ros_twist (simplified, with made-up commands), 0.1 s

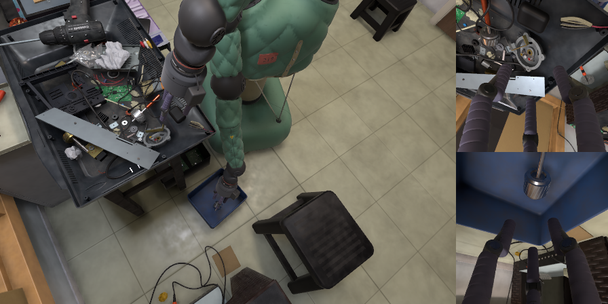R 515 -244 125, 34 -28 -90, 4 96 -28, 44. L 374 -373 726, 3 -30 -95, 23 93 -29, 56. Camera 702 -365 1251, -34 18 -92, 22 97 10

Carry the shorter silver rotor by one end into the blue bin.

right_twist: {linear: {x: 0.000, y: 0.000, z: 0.000}, angular: {x: 0.00, y: 0.00, z: 0.00}}
right_gripper: {position: 0.044}
left_twist: {linear: {x: -0.121, y: -0.125, z: -0.080}, angular: {x: 0.36, y: -0.50, z: -0.37}}
left_gripper: {position: 0.055}
